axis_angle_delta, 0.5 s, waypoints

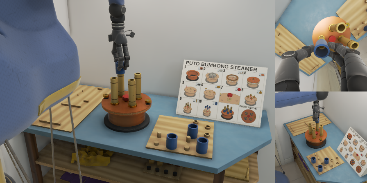R 718 13 282, 0 -2 -100, -64 -77 1, 37, tips 0 -30 176, 15 29 178, -15 29 178. Base. Camera -397 -613 696, 83 39 -40, 43 -90 0

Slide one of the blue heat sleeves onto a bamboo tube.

position: -0.2 -0.1 -6.2; gripper: 2.2; thumb: 0.0 0.9 -0.3; index: 0.0 -0.7 -0.2; middle: 0.0 -0.7 -0.2
base: 0.0 0.0 0.0
